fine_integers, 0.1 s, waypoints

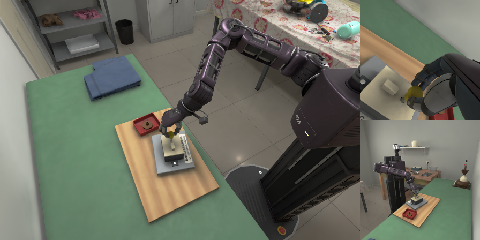R 565 -64 128, 1 2 -100, 99 12 1, 16, tips 13 24 104, 20 52 105, 5 54 105, -9 34 48, -18 34 43. Camera 588 368 738, -8 -63 -77, -100 9 3
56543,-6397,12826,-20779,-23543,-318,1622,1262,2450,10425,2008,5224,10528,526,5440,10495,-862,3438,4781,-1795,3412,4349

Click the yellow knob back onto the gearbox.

56613,-6399,12368,-20950,-23541,-225,174,1377,3809,10013,1868,4446,10307,514,4732,10197,-834,3404,4791,-1749,3413,4363
